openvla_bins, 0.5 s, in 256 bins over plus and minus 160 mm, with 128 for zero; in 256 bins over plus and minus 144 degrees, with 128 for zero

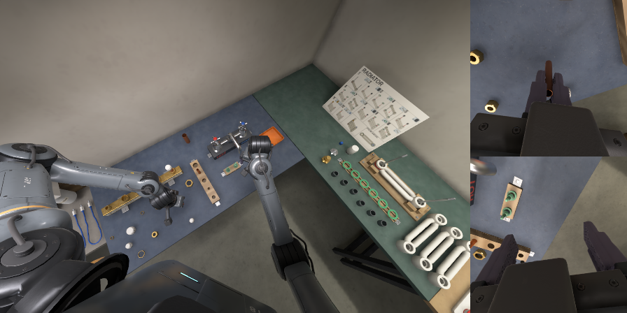R 82 39 751, 0 36 93, 93 35 -13, 94. L -281 233 814, 0 36 93, 100 8 -3, 11. Base. Head 22 69. Camera 945, 0 -36 -93

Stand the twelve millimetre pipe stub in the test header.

128 128 128 128 128 128 255 30 86 113 128 121 111 1 128 128 128 128 128
